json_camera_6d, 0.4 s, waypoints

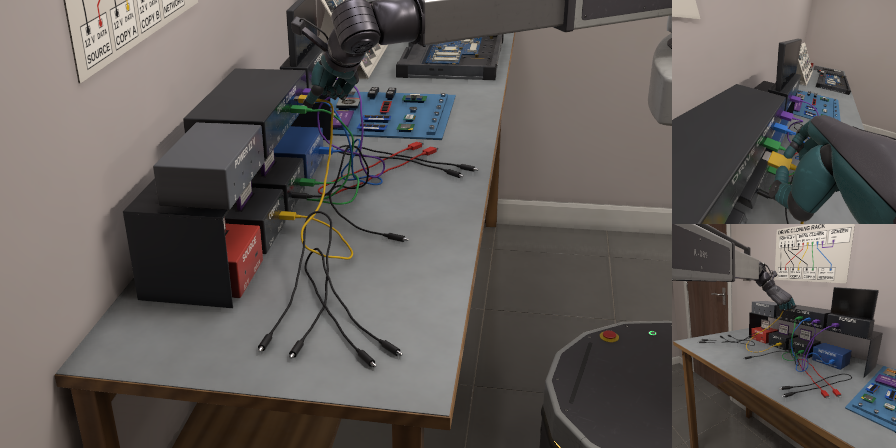R -48 -218 1638, -45 77 46, 21 -40 89, 0, tips 18 35 104, 19 60 103, 7 33 70, -8 29 64, -17 31 56. Base. Camera 777, -4 -89 -46
{"arm": {"position": [-0.048, -0.218, 1.638], "rotation": [-0.865, -0.502, -0.021, 0.213, -0.403, 0.890], "gripper": 0.000, "thumb": [0.018, 0.035, 0.104], "index": [0.019, 0.060, 0.103], "middle": [0.007, 0.033, 0.070], "ring": [-0.008, 0.029, 0.064], "little": [-0.017, 0.031, 0.056]}, "base": [0.000, 0.000, 0.000]}

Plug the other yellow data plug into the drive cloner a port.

{"arm": {"position": [-0.056, -0.187, 1.657], "rotation": [-0.863, -0.505, -0.016, 0.220, -0.404, 0.888], "gripper": 0.001, "thumb": [0.021, 0.052, 0.093], "index": [0.022, 0.047, 0.095], "middle": [0.007, 0.033, 0.069], "ring": [-0.008, 0.029, 0.063], "little": [-0.016, 0.031, 0.057]}, "base": [0.000, 0.000, 0.000]}
